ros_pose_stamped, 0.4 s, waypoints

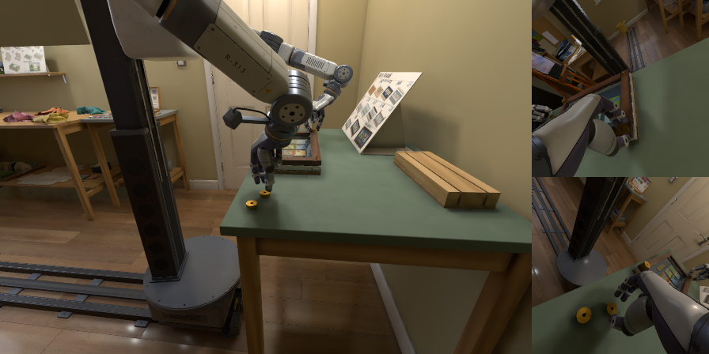R 323 -370 841, 0 -1 -100, -32 95 -1, 32, tips 15 23 125, 24 70 125, 6 70 125, -10 40 66, -22 39 60. L 554 96 861, 0 0 -100, 99 16 0, 17, tips 15 -30 124, 25 -61 125, 5 -63 125, -10 -43 56, -22 -42 51. Base. Camera 302 -887 1078, 4 92 -40, 100 -6 -3
right_pose: {position: {x: 0.3226, y: -0.3698, z: 0.8407}, orientation: {x: -0.163, y: 0.987, z: -0.003, w: 0.001}}
right_gripper: {position: 0.0325}
right_thumb: {thumb_x: 0.0150, thumb_y: 0.0230, thumb_z: 0.1246}
right_index: {index_x: 0.0241, index_y: 0.0705, index_z: 0.1255}
right_middle: {middle_x: 0.0059, middle_y: 0.0703, middle_z: 0.1255}
right_ring: {ring_x: -0.0099, ring_y: 0.0400, ring_z: 0.0656}
right_little: {little_x: -0.0215, little_y: 0.0388, little_z: 0.0596}
left_pose: {position: {x: 0.5538, y: 0.0963, z: 0.8613}, orientation: {x: -0.647, y: -0.763, z: -0.001, w: 0.003}}
left_gripper: {position: 0.0174}
left_thumb: {thumb_x: 0.0147, thumb_y: -0.0296, thumb_z: 0.1242}
left_index: {index_x: 0.0247, index_y: -0.0610, index_z: 0.1251}
left_middle: {middle_x: 0.0052, middle_y: -0.0632, middle_z: 0.1249}
left_ring: {ring_x: -0.0100, ring_y: -0.0430, ring_z: 0.0556}
left_little: {little_x: -0.0218, little_y: -0.0416, little_z: 0.0506}
base: {forward: 0.0000, left: 0.0000, turn_left: 0.000}

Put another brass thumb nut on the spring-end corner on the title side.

right_pose: {position: {x: 0.3219, y: -0.3702, z: 0.8170}, orientation: {x: -0.164, y: 0.987, z: -0.006, w: -0.002}}
right_gripper: {position: 0.0327}
right_thumb: {thumb_x: 0.0148, thumb_y: 0.0231, thumb_z: 0.1246}
right_index: {index_x: 0.0240, index_y: 0.0705, index_z: 0.1255}
right_middle: {middle_x: 0.0059, middle_y: 0.0704, middle_z: 0.1254}
right_ring: {ring_x: -0.0100, ring_y: 0.0401, ring_z: 0.0656}
right_little: {little_x: -0.0213, little_y: 0.0388, little_z: 0.0597}
left_pose: {position: {x: 0.5532, y: 0.0956, z: 0.8626}, orientation: {x: -0.648, y: -0.762, z: -0.001, w: 0.002}}
left_gripper: {position: 0.0026}
left_thumb: {thumb_x: 0.0122, thumb_y: -0.0488, thumb_z: 0.1175}
left_index: {index_x: 0.0221, index_y: -0.0521, index_z: 0.1221}
left_middle: {middle_x: 0.0061, middle_y: -0.0558, middle_z: 0.1218}
left_ring: {ring_x: -0.0102, ring_y: -0.0428, ring_z: 0.0556}
left_little: {little_x: -0.0215, little_y: -0.0416, little_z: 0.0507}
base: {forward: 0.0001, left: 0.0000, turn_left: 0.000}
